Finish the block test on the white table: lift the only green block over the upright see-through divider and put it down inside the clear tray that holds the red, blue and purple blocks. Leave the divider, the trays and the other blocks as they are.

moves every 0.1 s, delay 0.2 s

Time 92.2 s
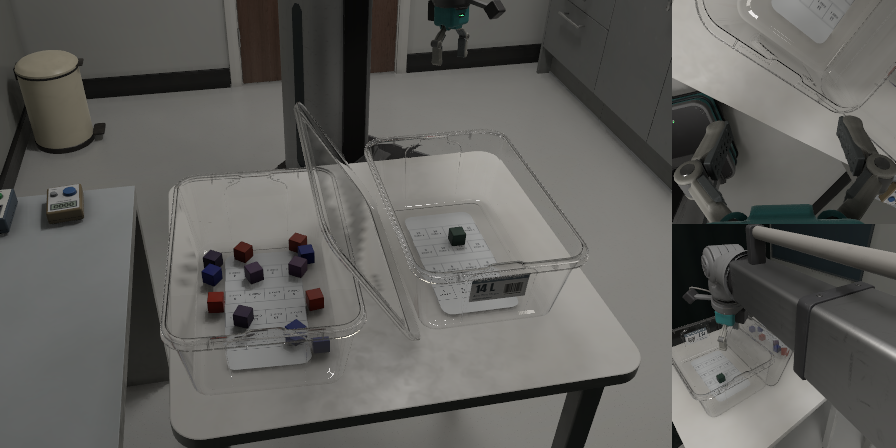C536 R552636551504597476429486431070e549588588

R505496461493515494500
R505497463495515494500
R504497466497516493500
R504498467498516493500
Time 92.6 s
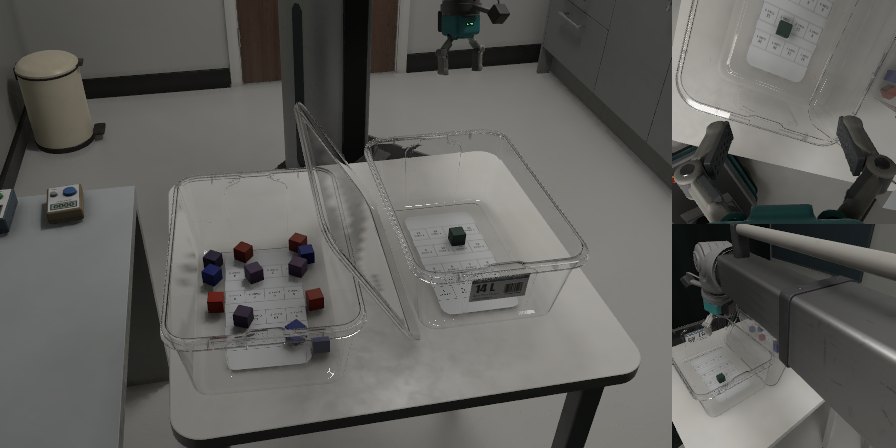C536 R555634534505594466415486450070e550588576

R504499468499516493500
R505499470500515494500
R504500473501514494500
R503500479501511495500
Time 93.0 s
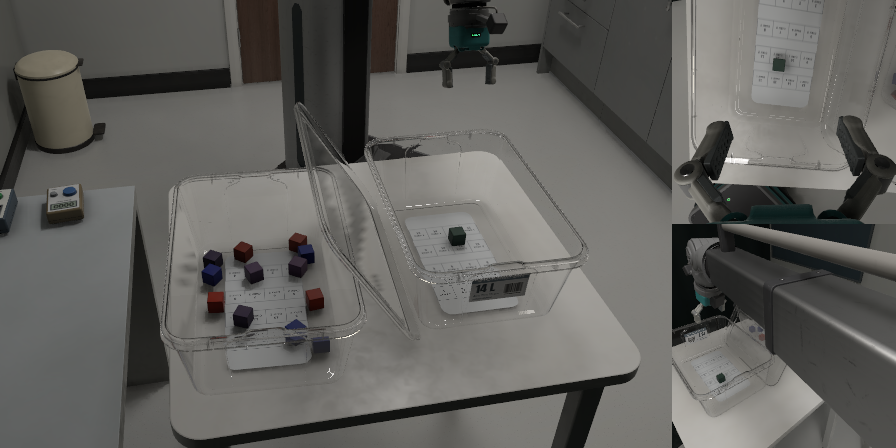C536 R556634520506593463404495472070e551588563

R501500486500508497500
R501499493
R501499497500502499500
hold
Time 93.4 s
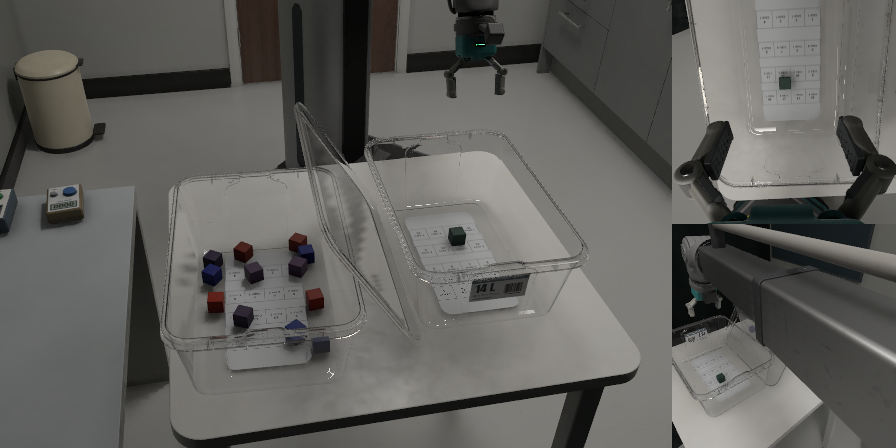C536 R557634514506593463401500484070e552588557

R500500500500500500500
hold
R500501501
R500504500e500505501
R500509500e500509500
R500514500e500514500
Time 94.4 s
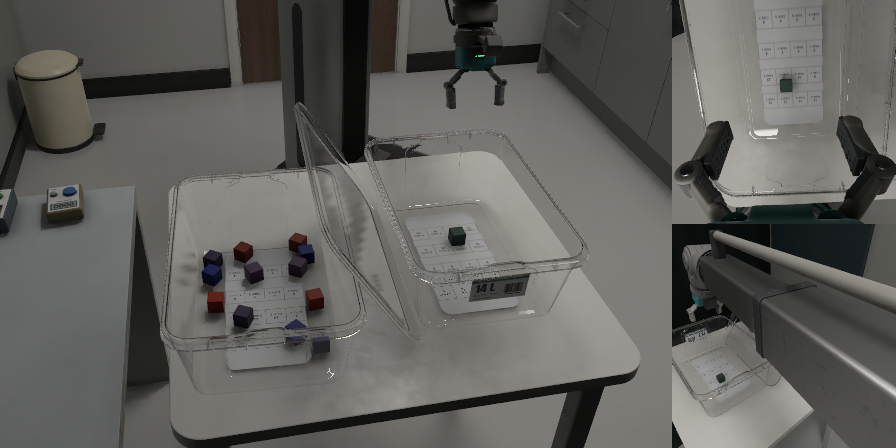C536 R557641513506593463401500484070e552597556

R500528500e500522498
R500528500e500522499
R500527500e500522500
R500528500e500522499
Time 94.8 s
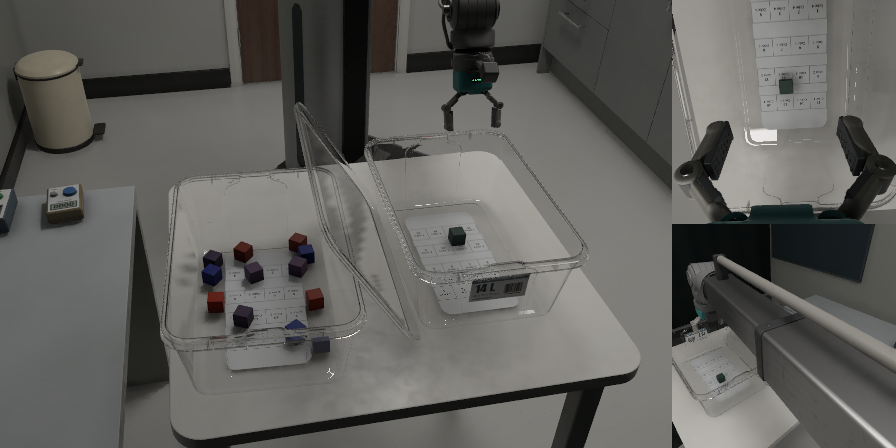C536 R557651513506593464401500484070e552607556

R500528500e500522499
R500528500e500522500
R500528500e500522500
R500528500e500522500
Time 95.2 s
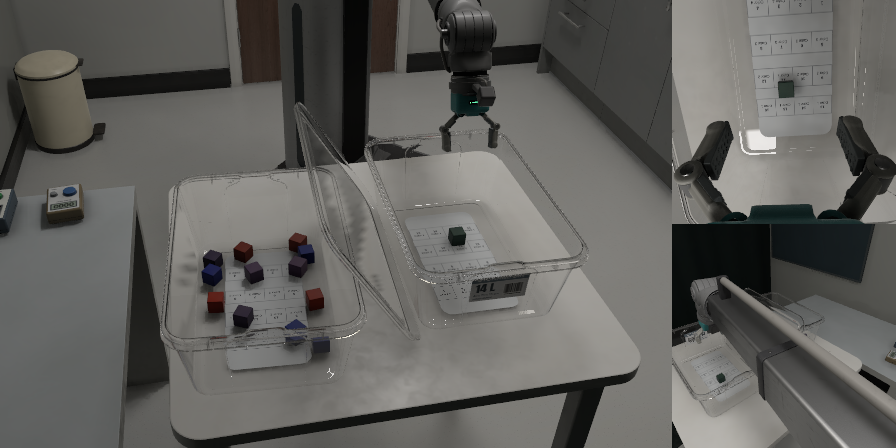C536 R557661513506593465401500484070e552617556

R500527500e500522500
R500527500e500522500
R500528500e500522500
R500527500e500522500
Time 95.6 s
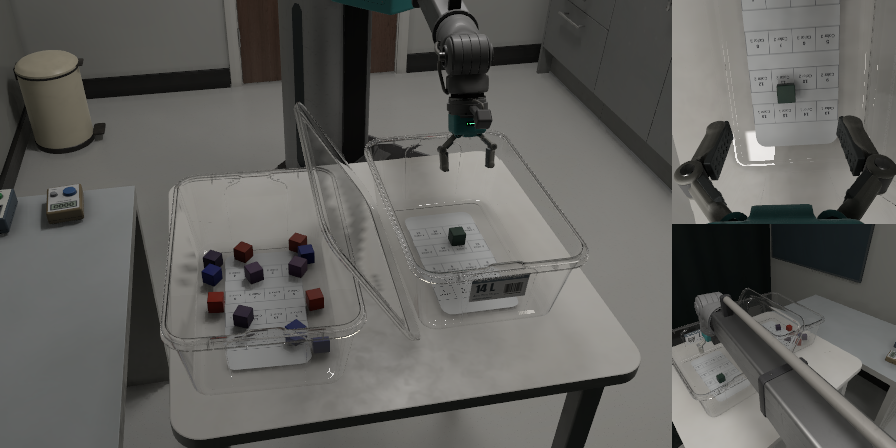C536 R557671513506593464401500484070e552627556

R500528500e500522500
R500527501e500522500
R500528500e500522500
R500528500e500522499
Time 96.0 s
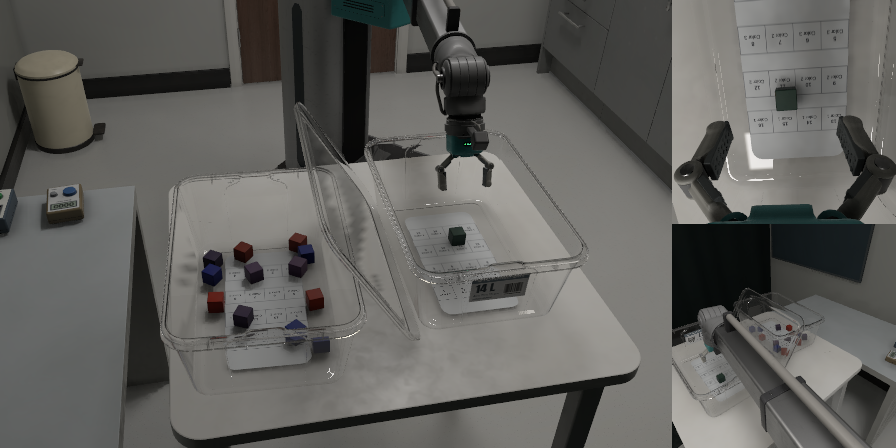C536 R557681513506593464401500484070e552637556

R500527500e500522499
R500526500e500522500
R500524500e500522501
R500519500e499520502
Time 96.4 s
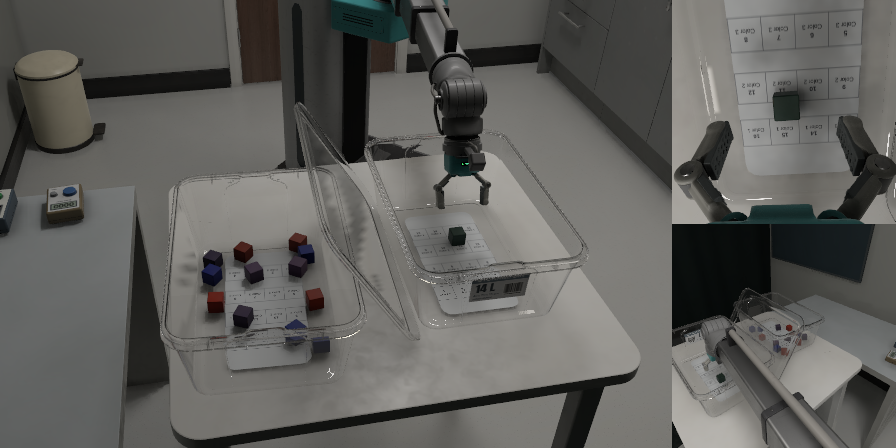C536 R557691513506593464401500484070e552647556

R500513500e499514502
R499506500e500507501
hold
hold
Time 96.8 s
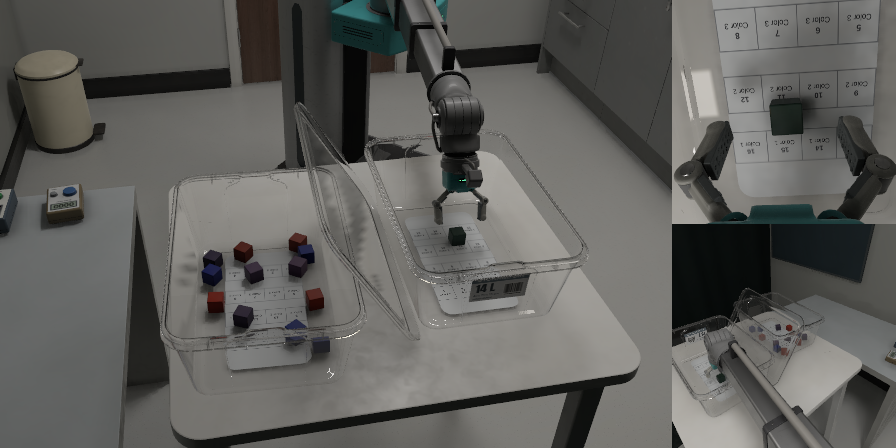C536 R557698513506593463401500484070e552653556

hold
hold
R500502501
R500508500e500508500
R500514500e500514500
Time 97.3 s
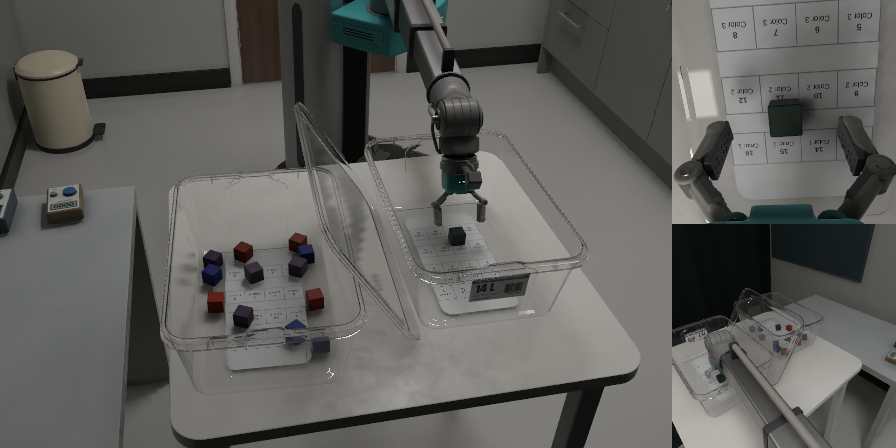C536 R557699514506593463401500484070e552653557

R500517500e500517500
R500512500e500513500
R500505500
hold
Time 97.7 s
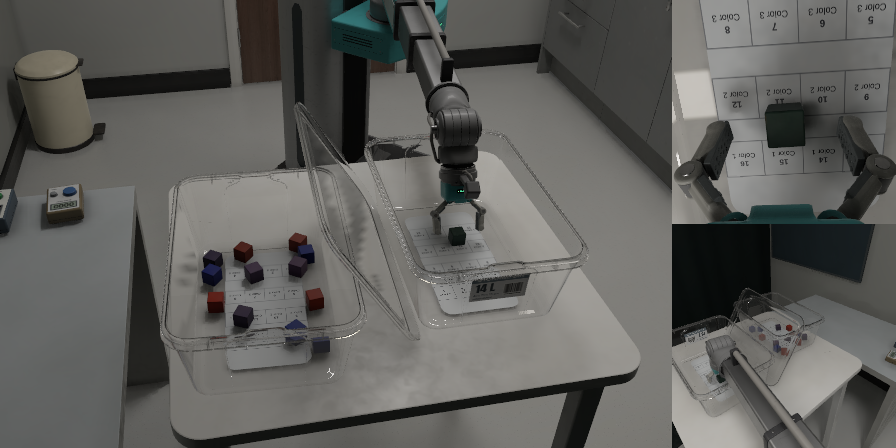C536 R557705513506593463401500484070e552659557

hold
hold
R500500499500500500479
R500500498500500500460
R500500498500500500460
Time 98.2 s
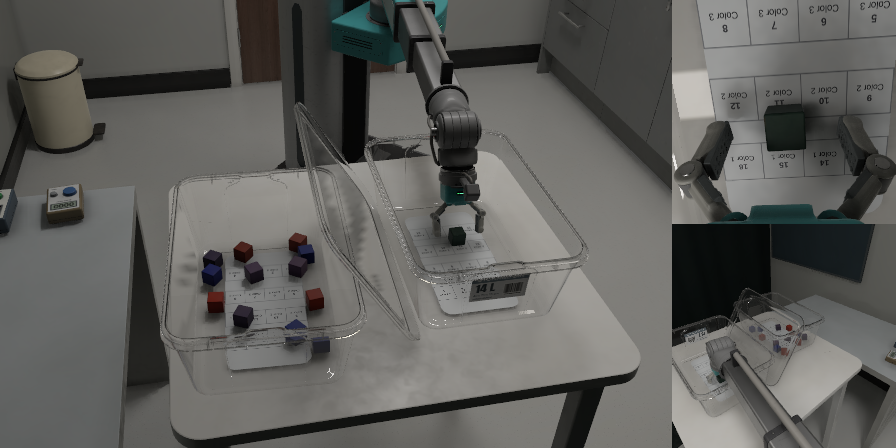C536 R557704513506593463401500484069e552659556

R500500499500500500460
R500500500500500500460
R500500500500500500460
R500500500500500500460
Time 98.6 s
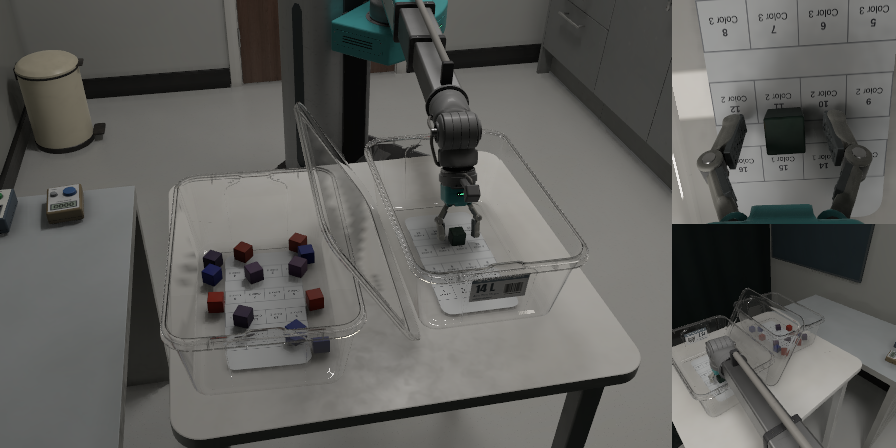C536 R557705513506593463401500484044e552659556

hold
hold
hold
hold
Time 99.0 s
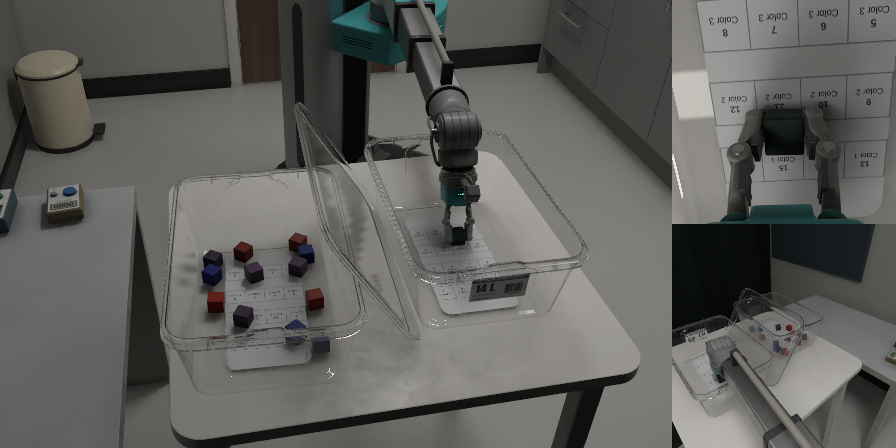C536 R557705513506593463401500484025e552659556

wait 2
R500499500
R500496500
R500491500e500492501
R500487500e500487501
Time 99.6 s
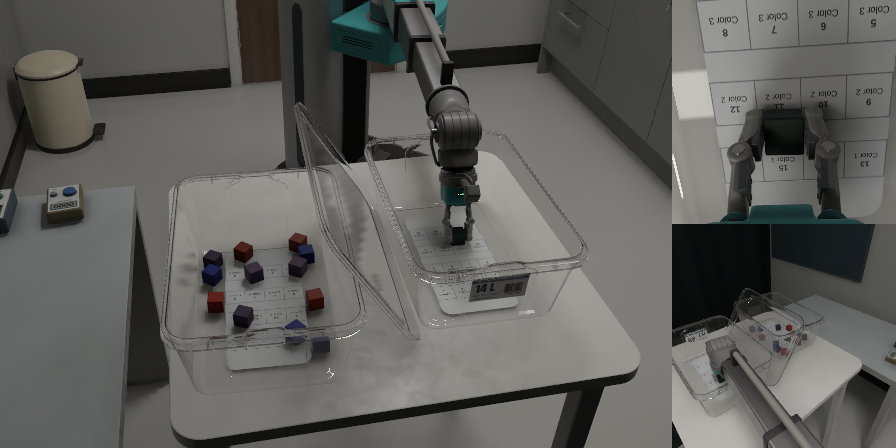C536 R557704513506593463401500484025e552659556

R500483500e500483501
R500479500e500480501
R500474500e500478502
R500471500e500477504
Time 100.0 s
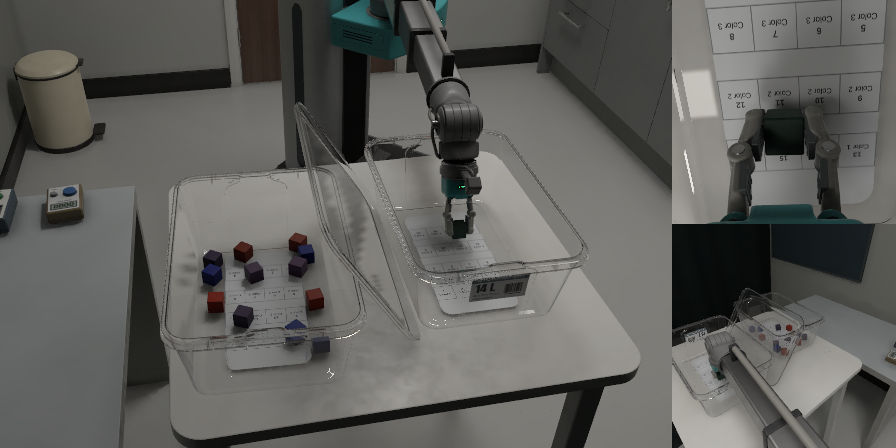C536 R557698513506593463401500484025e552652556

R500470500e499478504
R500472500e500478502
R500472500e500478501
R500472500e500478501
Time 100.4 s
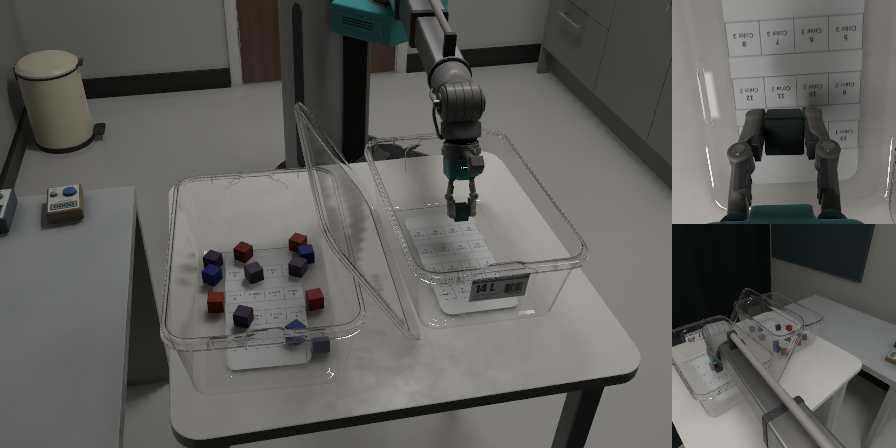C536 R557688513506592462401500484025e552642556

R500471500e500478502
R500471500e500478502
R500471500e500478501
R500471500e500478501
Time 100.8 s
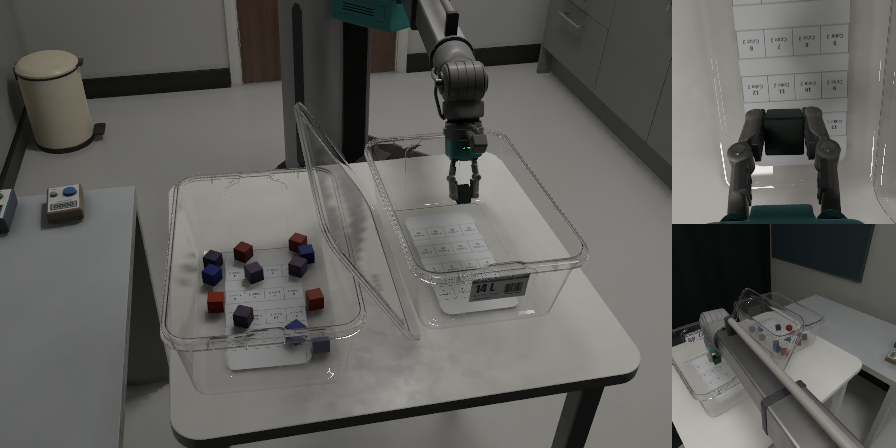C536 R557678513506592462401500484025e552632556

R500471500e500478501
R500471500e500478501
R500472500e500478501
R500472500e500478501
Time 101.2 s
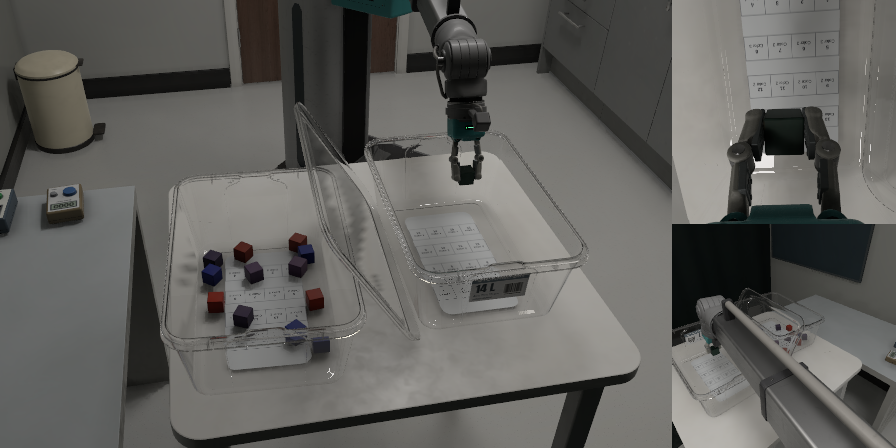C536 R557668513506592462401500484025e552622557

R500472500e500478501
R500471500e500478501
R500473500e500478501
R500473500e500478501
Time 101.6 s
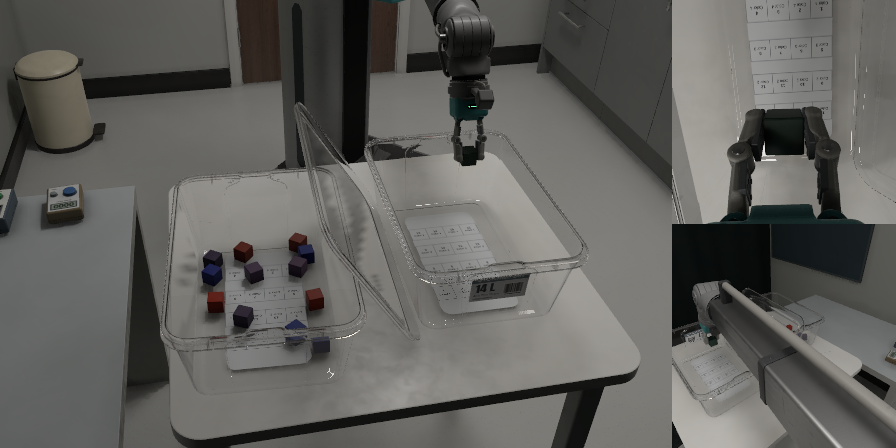C536 R557658513506592462401500484025e552612556

R500472500e500478501
R500472501e500478502
R500472501e500478502
R500472500e500478501
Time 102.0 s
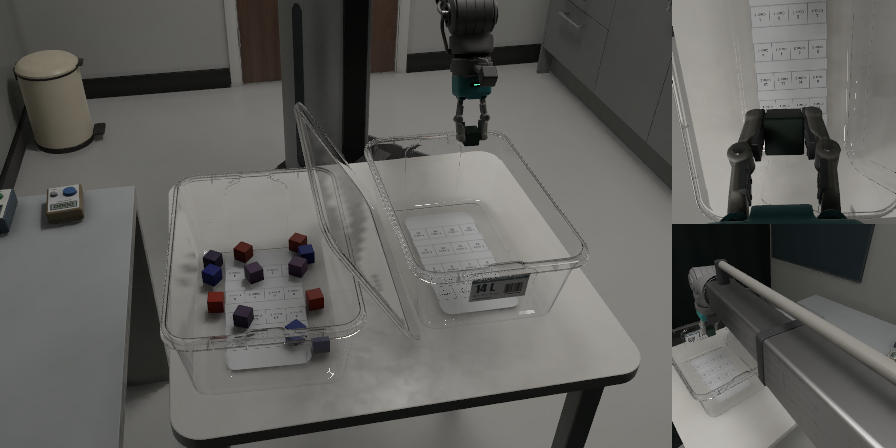C536 R557648513506592462401500484025e552602556

R500474499e500478499
R500478500e500478498
R500484500e500483499
R500490500e500491500
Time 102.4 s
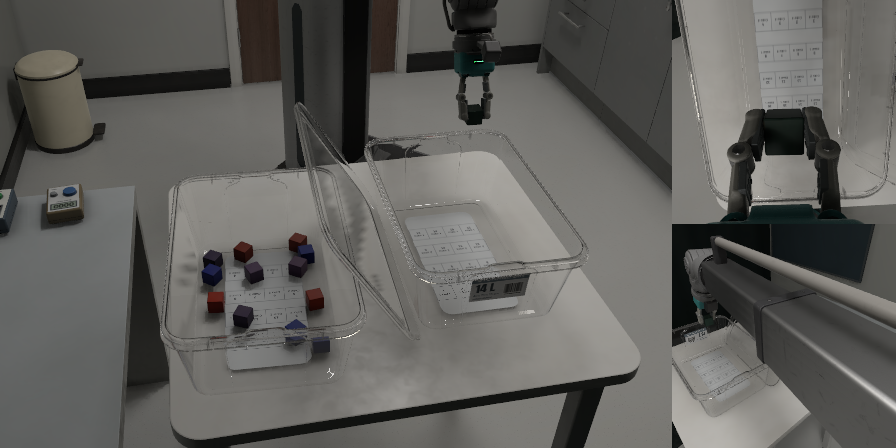C536 R557638513506593462401500484025e552592556

hold
hold
hold
hold
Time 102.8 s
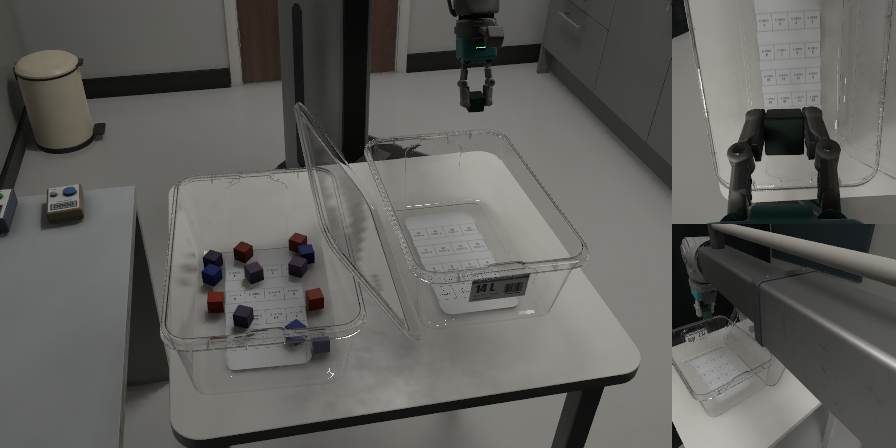C536 R557634513506593463401500484025e552589556

R492500498500499500500
R482500494500498500500
R468500489501496500500
R458500485501494500500
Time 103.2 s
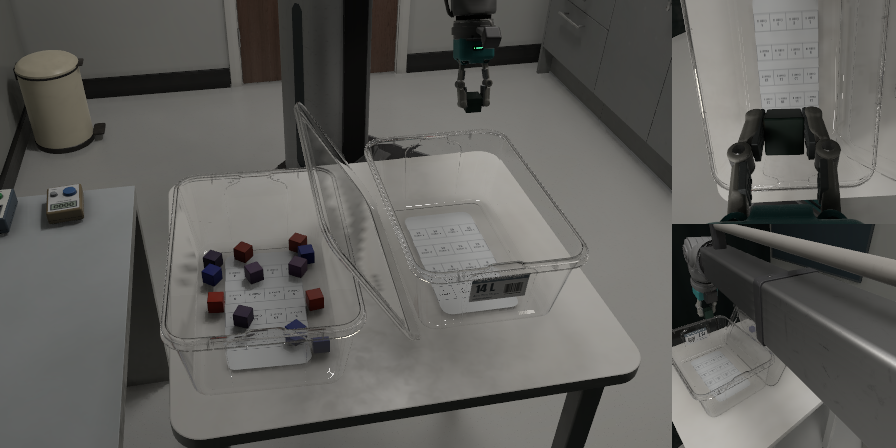C536 R553634512506593463401500483025e549589555

R452500482501493500500
R449500481501493500500
R448500480501492499500
R448500480500492499500
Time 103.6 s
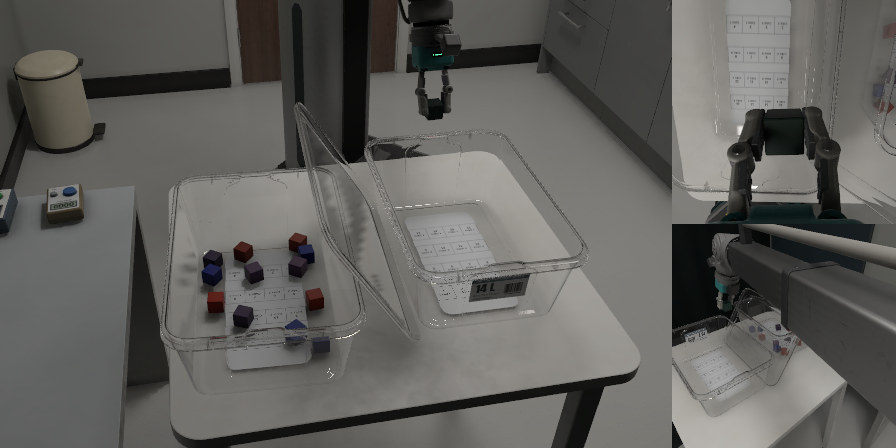C536 R534635505510593465404501473025e529589547

R448500480500492500500
R449499480500492500500
R449499480499492499500
R448499479499491499500
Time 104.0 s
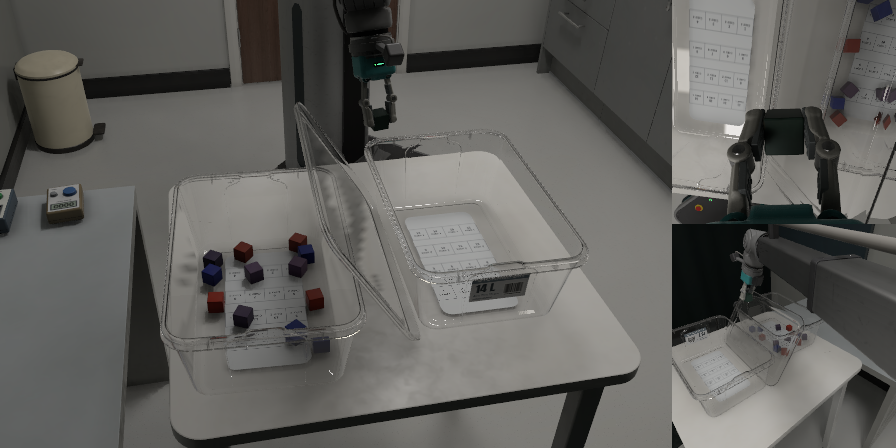C536 R511635496515593467408502462025e507589537

R449499479498491500500
R450499478498491500500
R450498479498491499500
R449498479498491499500
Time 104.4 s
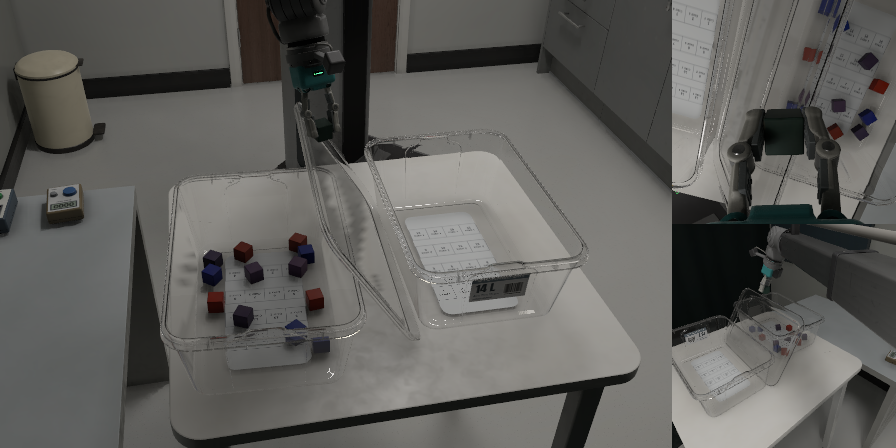C536 R489634487521592467414502449025e485589527

R452498480498491500500
R458498481497492500500
R469498486498494500500
R481499491499496500500
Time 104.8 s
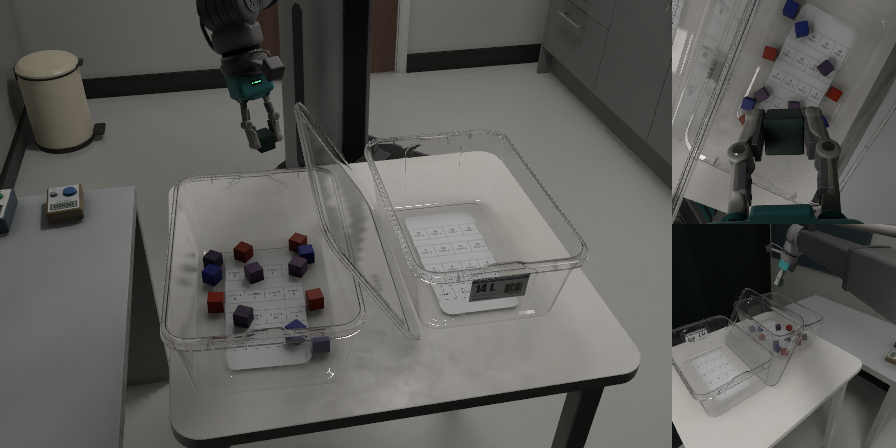C536 R469633478526591467421500438025e463589519

R491499496499498500500
hold
hold
hold
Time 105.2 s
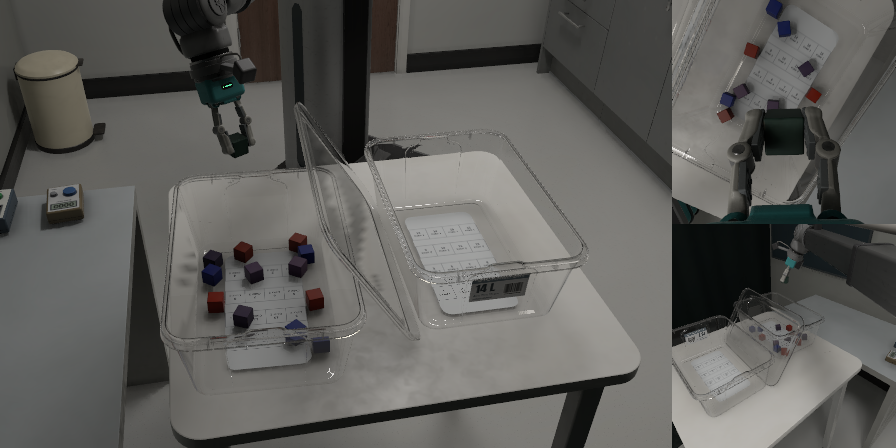C536 R463633476528590467424500435025e457589516

R500501500
R500503500
R500506500e500506500
R500510500e500510500
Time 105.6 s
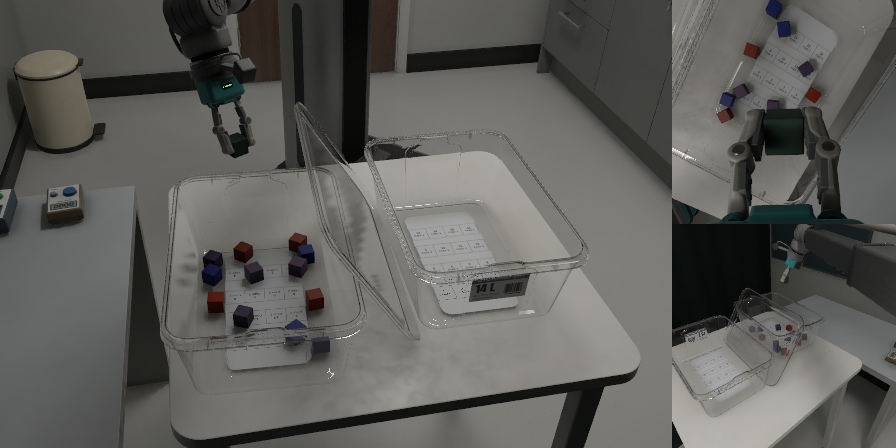C536 R463634476527590467424500435025e458589516

R500515500e500515500
R500519500e500519500
R500523500e500521499
R500526500e501522498
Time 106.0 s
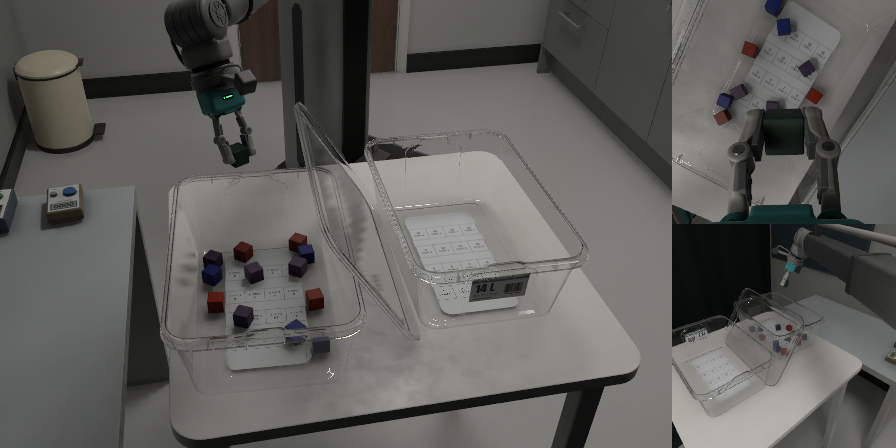C536 R463640476527590467424500435025e458596516

R501528500e501522498
R500527500e501522498
R500527500e500522499
R500528500e500522499
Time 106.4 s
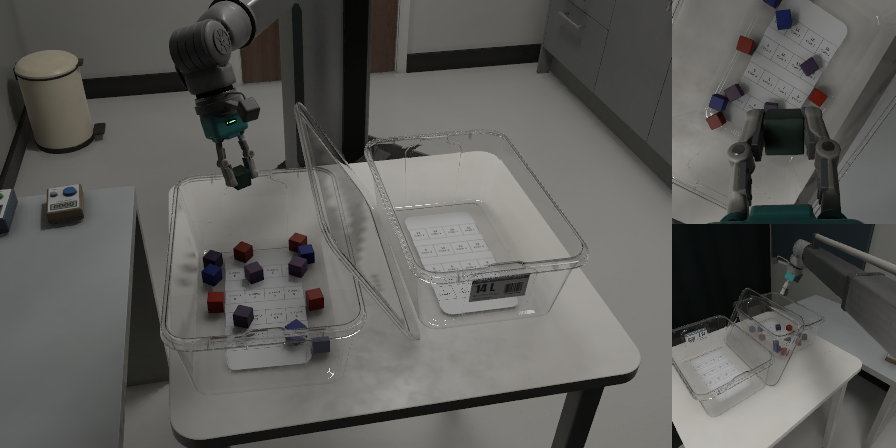C536 R463650476527591468424500435025e458605516

R500528500e500522499
R500527500e500522499
R500527500e499522500
R500527500e500522500
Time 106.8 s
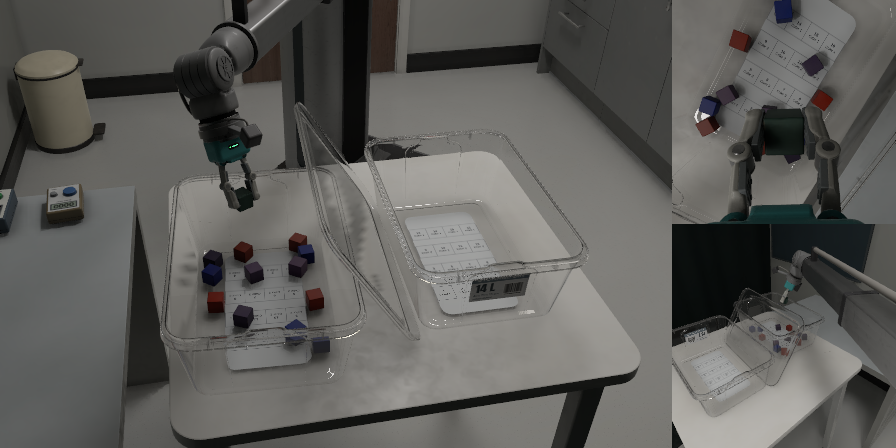C536 R463660476527591468424500435025e458615516

R500527500e500522499
R500527500e500522499
R500527500e500522499
R500527500e500522499
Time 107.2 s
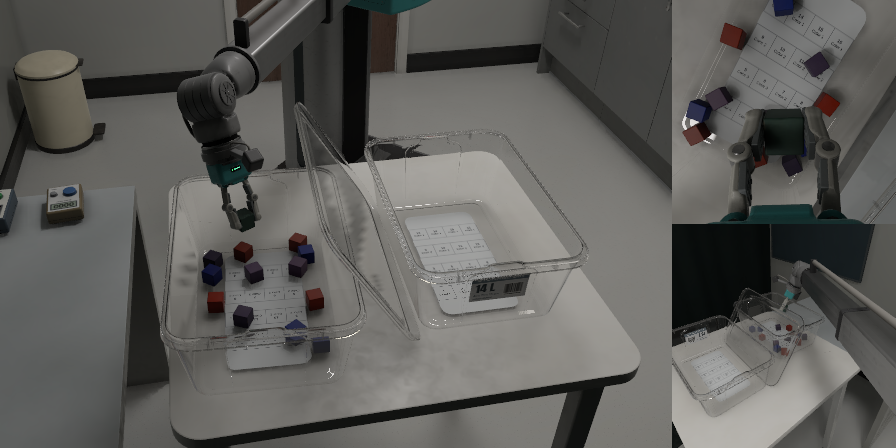C536 R463670476527591468424500435025e458625516

R500527500e499522500
R500528500e500522499
R500527500e500522500
R500527500e500522500
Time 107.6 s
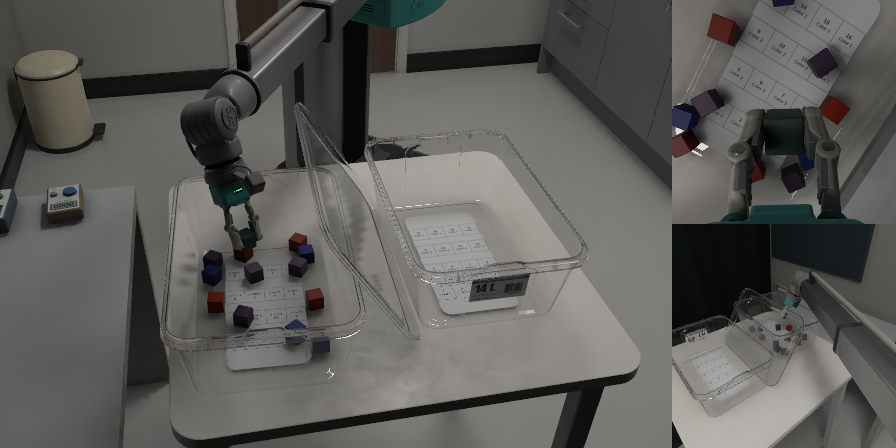C536 R463680476527591468424500435025e458635516

R500527500e499522500
R500528500e500522499
R500528500e500522499
R500527500e500522500
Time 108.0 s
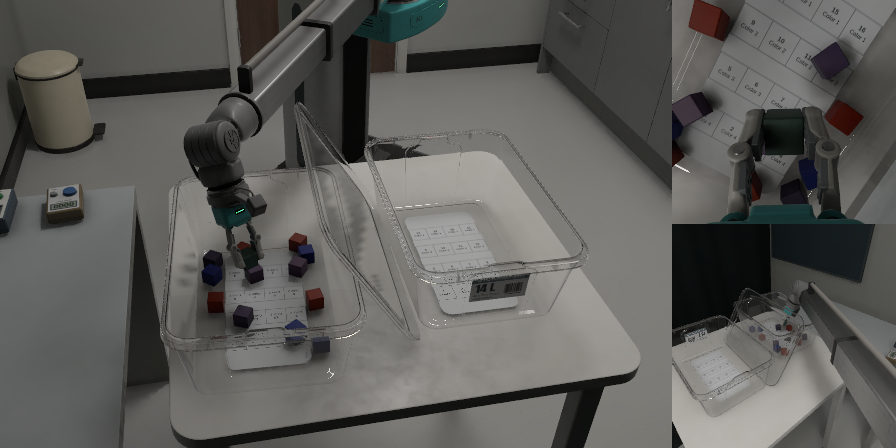C536 R463690476527591468424500435025e458645516

R500527501e499522500
R500525501e499522501
R500521500e498522501
R500516500e498517501
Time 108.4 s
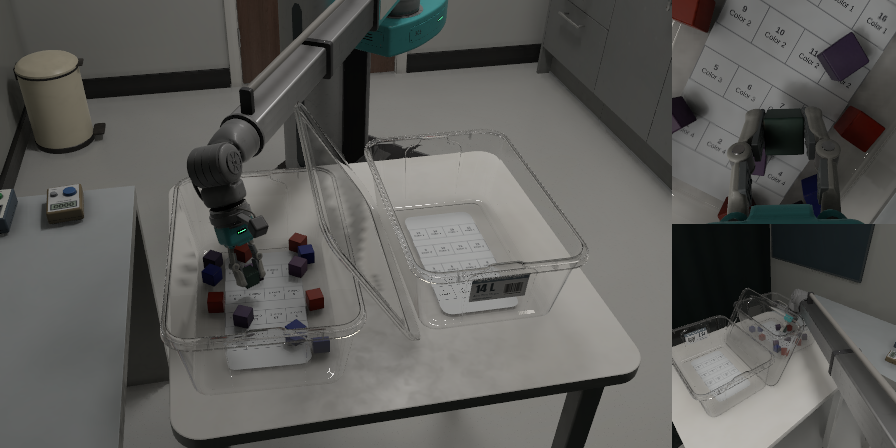C536 R463700476527591468424500435025e458655516

R500509500e499509500
hold
hold
hold
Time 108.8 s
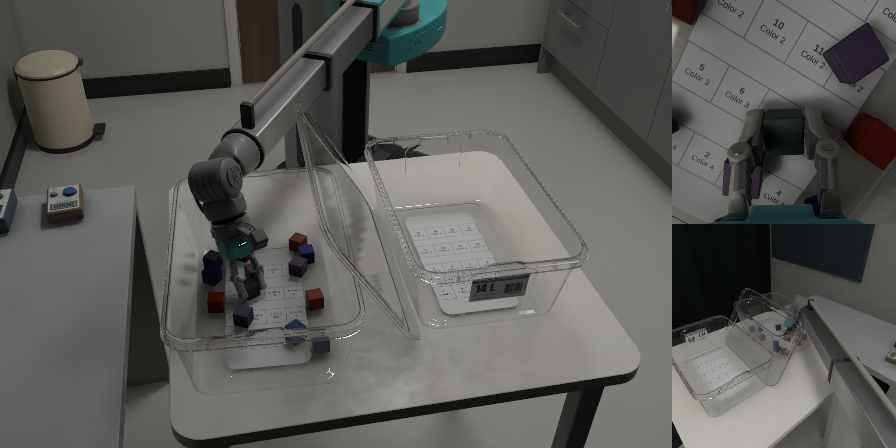C536 R463704476528590467424500436025e458660516

R500501500500500500517
hold
hold
hold
